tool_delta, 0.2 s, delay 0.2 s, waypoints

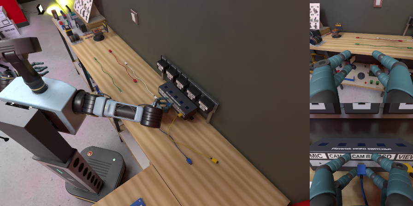R 85 948 740, 79 20 58, 59 -1 -81, 40, tips 19 -28 131, 19 28 131, -19 15 130, -19 -15 130. L -785 837 975, 71 21 67, 69 0 -72, 43, tips 19 30 131, 19 -30 131, -19 -30 131, -19 29 131. Base. Camera 1852, 0 79 62, 100 0 0

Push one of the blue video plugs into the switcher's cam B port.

R502500507500500500501t500499500i500500500m500457468r500543468 L500500500500499500499t500500500i500500500m500500500r500500500 B500500500
